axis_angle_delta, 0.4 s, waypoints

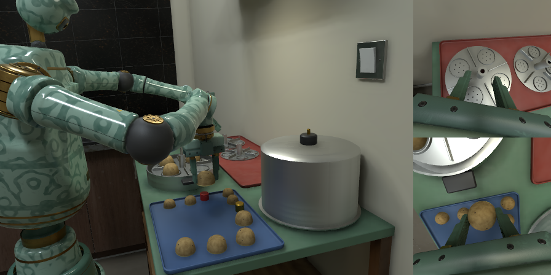R 488 -166 70, 0 0 -100, 100 1 0, 51. L 704 383 85, 60 -22 -77, -35 -94 0, 44. Base. Camera 279 -996 399, 25 94 -24, 96 -27 -6

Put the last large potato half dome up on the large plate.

right position: 1.6 12.2 2.3; rotation: 0.00 -0.02 1.00 23.2; gripper: 4.1
left position: 0.0 0.0 0.0
base: 0.0 0.0 0.0
